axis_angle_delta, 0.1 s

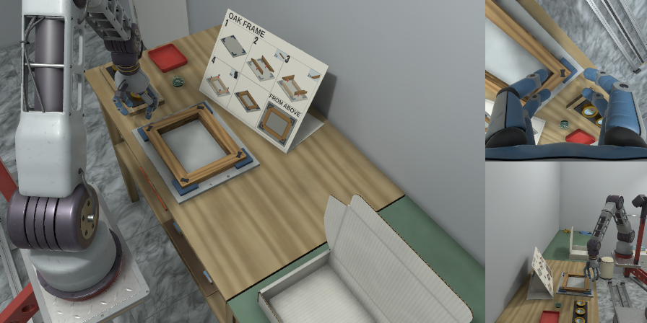R 532 438 957, 0 0 -100, -72 70 0, 55, tips 18 -36 147, 18 35 147, -18 35 147, -18 -35 147. Base. Camera 276 -562 1884, 34 55 -76, 85 -52 1

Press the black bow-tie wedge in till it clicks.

position: -1.5 -2.3 2.8; rotation: -0.79 0.61 0.00 0.3; gripper: 5.9; thumb: 0.0 -0.2 0.0; index: 0.0 0.3 0.0; middle: 0.0 0.3 0.0; ring: 0.0 -0.3 0.0
base: 0.0 0.0 0.0
